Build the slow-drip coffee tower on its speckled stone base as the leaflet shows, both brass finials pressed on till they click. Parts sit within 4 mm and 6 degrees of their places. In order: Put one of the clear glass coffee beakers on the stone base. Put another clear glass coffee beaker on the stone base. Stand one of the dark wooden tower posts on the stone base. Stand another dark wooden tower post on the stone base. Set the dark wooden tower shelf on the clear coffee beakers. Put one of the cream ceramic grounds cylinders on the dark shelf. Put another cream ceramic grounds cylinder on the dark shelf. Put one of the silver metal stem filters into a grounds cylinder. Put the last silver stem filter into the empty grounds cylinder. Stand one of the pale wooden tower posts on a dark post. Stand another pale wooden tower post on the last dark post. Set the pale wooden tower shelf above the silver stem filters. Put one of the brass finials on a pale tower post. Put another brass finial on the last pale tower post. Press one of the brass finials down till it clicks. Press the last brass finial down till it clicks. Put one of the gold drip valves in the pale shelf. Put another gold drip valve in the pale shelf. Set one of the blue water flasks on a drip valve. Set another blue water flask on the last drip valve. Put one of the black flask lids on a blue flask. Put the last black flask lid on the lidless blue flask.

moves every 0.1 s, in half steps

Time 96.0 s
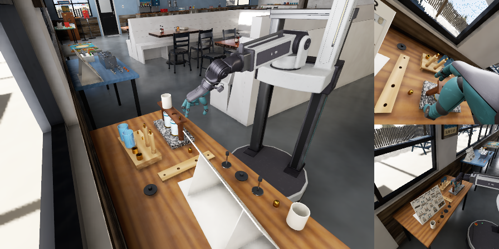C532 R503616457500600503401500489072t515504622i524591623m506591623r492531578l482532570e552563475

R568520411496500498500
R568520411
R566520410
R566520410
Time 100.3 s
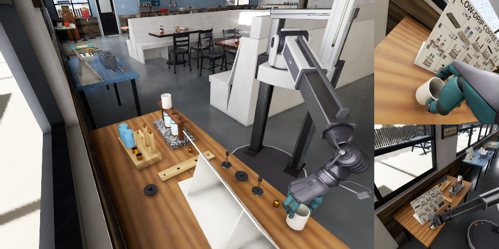C532 R584652350500600500401500488049t515514622i524579623m506579623r492530575l483531567e614595381

Rt501518496i499488499m500489498r500499496l502499496
Rr500499496l501499496
Rt501515497i499489499m500490498r500499496l501499496
R497496501t501516497m499491498r500499496l501499496
R496482503t501518496i499489499r500499496
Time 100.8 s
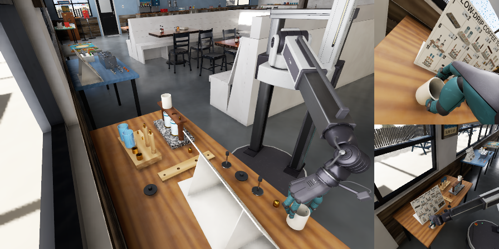C532 R584652350500600500401500488049t515514622i524578623m506578623r492529571l484530562e614595381

R492464507r500499496l500500498
R472450526m500490498r500499496l500501498
R447444545t501517497r500500496
R428452561l500501499
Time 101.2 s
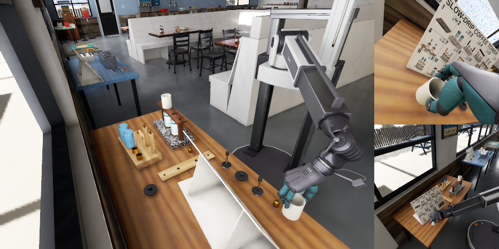C532 R578643355500600500401500488048t515514622i524578623m506578623r492528567l483530558e609587386

R420464568
R417470571t501518496m500491498r500500497l500500499
R417470571
R417470571
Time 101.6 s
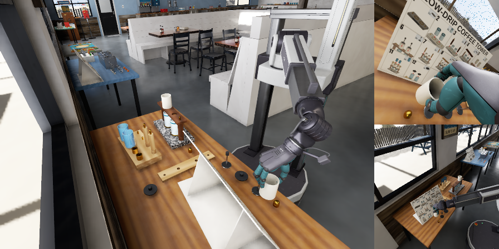C532 R562636370500600500401500488048t515514622i524578623m506578623r492528565l483531557e595580401

R419472572502500501500
R419472572
R417470571
R419470572
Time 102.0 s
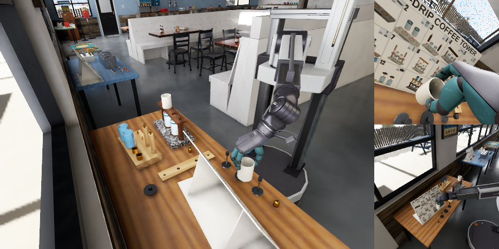C532 R544629386500600500401501488048t515514622i524578623m506578623r492528564l483531556e581575415

R420472572
R421472575
R422470578
R426472580
